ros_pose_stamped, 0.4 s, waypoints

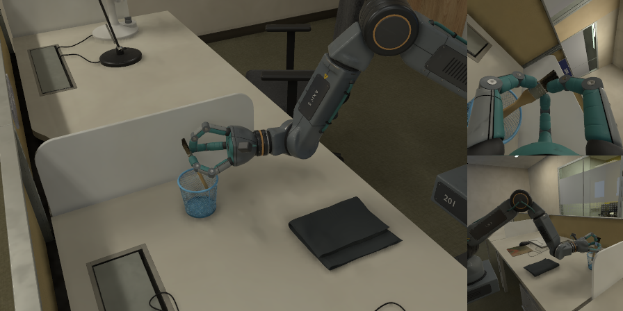R 728 -320 171, 96 -27 2, -25 -83 50, 22, tips 0 -23 133, 11 6 128, -19 11 133. Camera 983 522 758, -33 -75 -57, -91 42 -4
pose: {position: {x: 0.7275, y: -0.3199, z: 0.1707}, orientation: {x: 0.693, y: 0.086, z: 0.660, w: 0.276}}
gripper: {position: 0.0221}
thumb: {thumb_x: 0.0000, thumb_y: -0.0229, thumb_z: 0.1329}
index: {index_x: 0.0107, index_y: 0.0057, index_z: 0.1283}
middle: {middle_x: -0.0191, middle_y: 0.0111, middle_z: 0.1332}

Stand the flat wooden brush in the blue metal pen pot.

pose: {position: {x: 0.7253, y: -0.3198, z: 0.1306}, orientation: {x: 0.692, y: 0.086, z: 0.662, w: 0.276}}
gripper: {position: 0.0074}
thumb: {thumb_x: 0.0000, thumb_y: -0.0160, thumb_z: 0.1290}
index: {index_x: 0.0106, index_y: 0.0056, index_z: 0.1284}
middle: {middle_x: -0.0131, middle_y: 0.0021, middle_z: 0.1282}
